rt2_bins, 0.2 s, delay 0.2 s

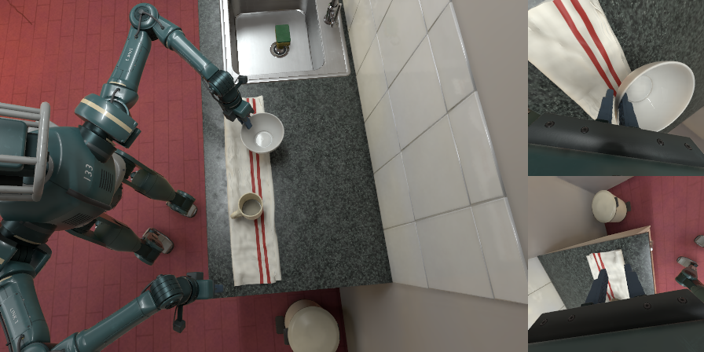R 548 -34 163, 34 16 -92, -75 -54 -38, 30. L 340 473 100, 37 -3 -93, 92 -9 37, 12. Camera 641 109 1153, -14 22 -97, 86 52 -1

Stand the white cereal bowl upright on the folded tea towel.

0 128 128 128 128 128 128 186 120 121 115 129 127 127 254
